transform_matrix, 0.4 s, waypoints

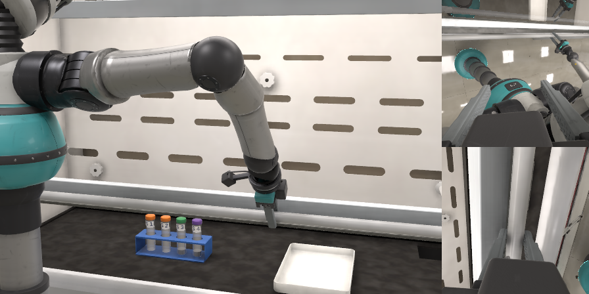R 276 -495 260, 64 0 -77, -77 0 -64, 25. L 183 111 701, 0 -52 -85, 5 -85 52, 80. Camera -904 -717 661, 94 28 -19, 28 -96 0
right matrix: -0.002 -0.768 0.640 0.276 -1.000 0.000 -0.002 -0.495 0.001 -0.640 -0.768 0.260; gripper: 0.025
left matrix: 0.999 0.052 0.002 0.183 0.045 -0.851 -0.524 0.111 -0.025 0.523 -0.852 0.701; gripper: 0.080

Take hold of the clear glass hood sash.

right matrix: 0.004 -0.761 0.648 0.276 -1.000 -0.009 -0.005 -0.495 0.010 -0.648 -0.761 0.310; gripper: 0.001
left matrix: 0.999 0.050 0.004 0.179 0.045 -0.850 -0.524 0.112 -0.023 0.524 -0.852 0.702
